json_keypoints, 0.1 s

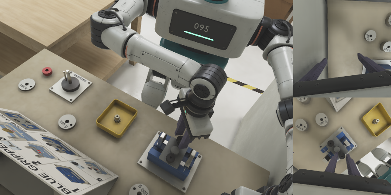R 452 55 96, 0 0 -100, -86 -51 0, 34. L 626 241 99, 0 0 -100, 0 -100 0, 128. Camera 811 6 702, -60 -13 -79, -34 93 10
{"right": {"points": [452.1, 54.4, 216.2, 475.1, 68.4, 96.3, 429.0, 41.2, 96.2]}, "left": {"points": [625.8, 241.2, 218.9, 625.7, 167.2, 98.9, 625.6, 315.2, 98.9]}}

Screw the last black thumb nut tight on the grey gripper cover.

{"right": {"points": [452.3, 54.5, 216.2, 466.6, 77.2, 96.3, 437.5, 32.3, 96.2]}}
